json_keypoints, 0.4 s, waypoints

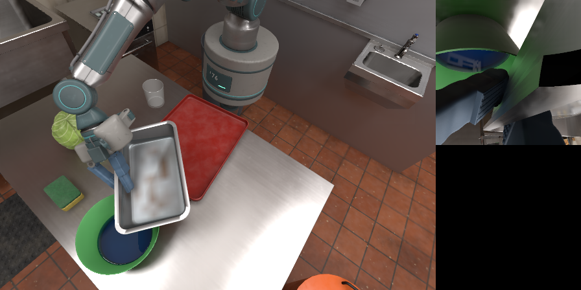R 792 177 133, 18 64 -75, -72 61 34, 3. Camera 863 469 693, -49 -29 -82, -62 78 10
{"arm": {"points": [770.4, 100.8, 223.1, 800.6, 170.2, 129.3, 784.4, 184.0, 137.0]}}

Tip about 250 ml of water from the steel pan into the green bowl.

{"arm": {"points": [776.0, 97.5, 226.3, 796.9, 171.4, 133.6, 783.2, 183.2, 142.1]}}
